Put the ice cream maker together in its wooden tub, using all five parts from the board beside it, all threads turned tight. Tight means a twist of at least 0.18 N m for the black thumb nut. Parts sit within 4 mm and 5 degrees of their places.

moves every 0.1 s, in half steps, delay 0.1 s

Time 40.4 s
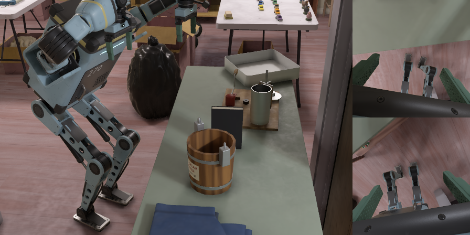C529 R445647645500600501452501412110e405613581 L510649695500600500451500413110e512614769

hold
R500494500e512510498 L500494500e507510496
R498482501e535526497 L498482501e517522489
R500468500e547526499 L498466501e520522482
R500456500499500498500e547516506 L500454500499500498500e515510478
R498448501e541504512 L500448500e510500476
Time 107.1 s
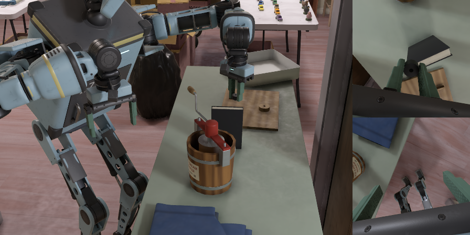C529 R456650510501600501413501450110e385614483 L549669584501600500432500573025e550615660

L473472397498486500500
L472474395498486500500
L472476395500484500500
L474484395500484500500
L472490393498484500500
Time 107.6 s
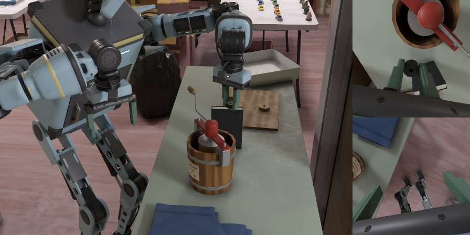C529 R456650510501600501413501450110e385614483 L542662555500600501422500563025e544611631

L472498393498484500500
L474504395498484500500
L476518407498486498500
L481532426500488498500
L492538459500490500500
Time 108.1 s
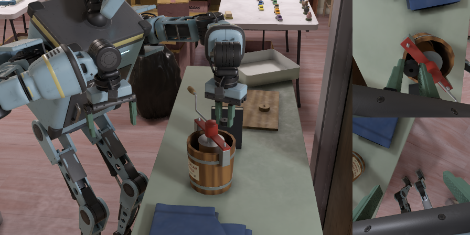C529 R456650510501600501413501450110e385614483 L535662527500600500414500551025e528612603

L499534484498494500500
L502520496
hold
hold
L504504504500490500500
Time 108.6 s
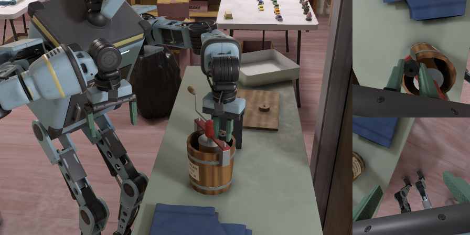C529 R456650510501600501413501450110e385614483 L534668521500600500411501546025e523616597

L507506509500480500500
L509510511500472500500
L507510511500470500500
L505514509500476500500
L503516506500486500500
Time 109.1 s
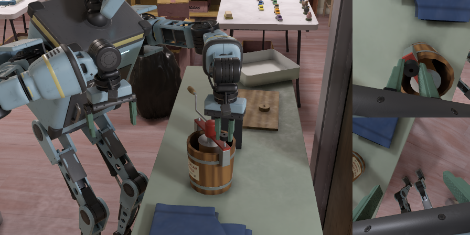C529 R456650510501600501413501450110e385614483 L535670523501600500404501529025e525617599

L504516502
L502514500
L500514500
L500512500
hold
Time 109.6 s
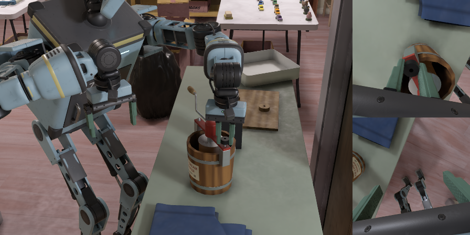C529 R456650510501600501413501450110e385614483 L536674524501600500403501523025e526619600

hold
L500502500500526500500
L500502500500556500500
L500502500500584500500
L500502500500600500500
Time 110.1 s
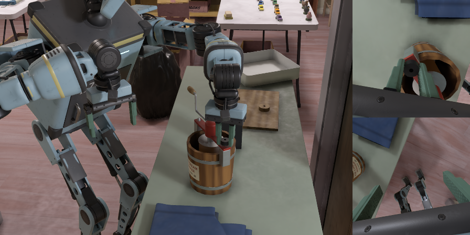C529 R456650510501600501413501450110e385614483 L536675524501600500409501542025e526619600

L500502500500608500500
L500502500500608500500
L500502500498608500500
L500502500498608500500
L500502500498608500500
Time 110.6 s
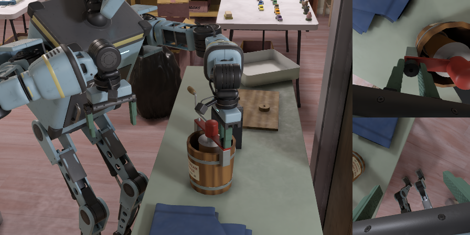C529 R456650510501600501413501450110e385614483 L536675524501600500483500599025e526620600

L500502500498610500500
L500502500498610500500
L500502500498610500500
L500502500498610500500
L500502500498604500500
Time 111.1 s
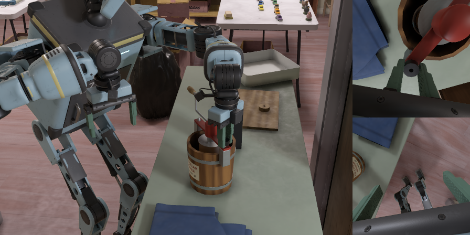C529 R456650510501600501413501450110e385614483 L536675524501600500575499566025e526621600

L500502500498578500500
L500502500498552500500
L500502500498540500500
L500502500498536502500
L500502500498536502500
